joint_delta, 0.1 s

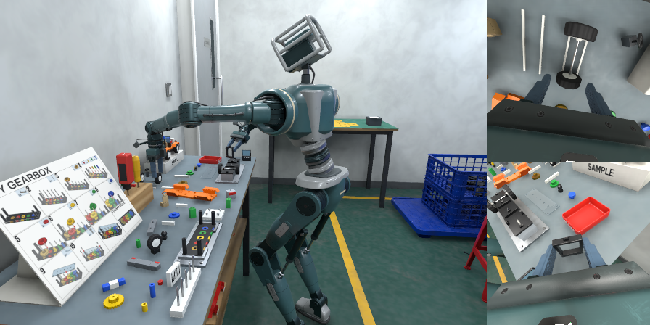R joints 69 40 -84 68 -47 57 98, 558 -126 868, 5 81 -59, 100 -6 0, 51. L joints 91 47 -110 60 -80 73 42, 563 402 855, 0 0 -100, 51 -86 0, 67. Torso joints 374. Base. Camera -613 1260 1298, 59 -76 -27, -79 -61 -1

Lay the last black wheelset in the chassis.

R495494497491497498496490 L481494500490499483496500 B500500500
